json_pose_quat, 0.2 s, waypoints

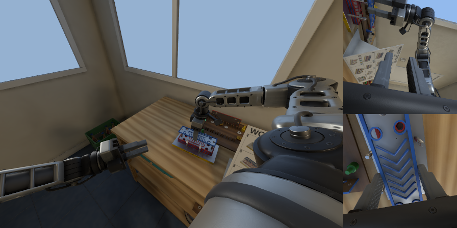R 331 -444 886, 0 0 -100, -31 95 0, 57. L 360 -157 1000, -31 -95 0, 0 0 100, 25. Base. Camera 105 -58 1328, 60 -54 -59, -67 -75 0
{"right": {"position": [0.331, -0.444, 0.886], "rotation": [0.000, 0.158, -0.987, -0.001], "gripper": 0.057}, "left": {"position": [0.360, -0.157, 1.000], "rotation": [0.699, 0.698, -0.111, -0.112], "gripper": 0.025}, "base": [0.000, 0.000, 0.000]}

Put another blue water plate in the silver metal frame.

{"right": {"position": [0.331, -0.444, 0.880], "gripper": 0.047}}
